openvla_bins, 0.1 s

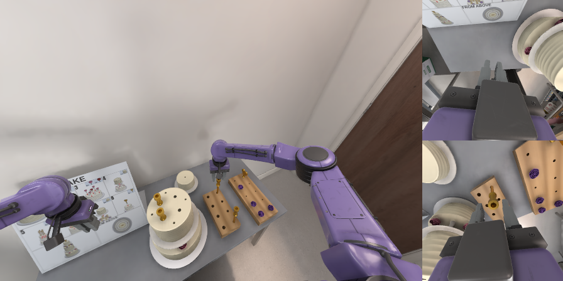R 39 199 751, 0 77 63, 99 -8 9, 42. L -406 292 479, 0 77 64, 98 -14 16, 14. Base. Camera 828, 0 -77 -63

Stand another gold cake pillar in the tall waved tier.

128 131 131 128 128 128 115 128 128 128 128 128 128 38 128 128 128
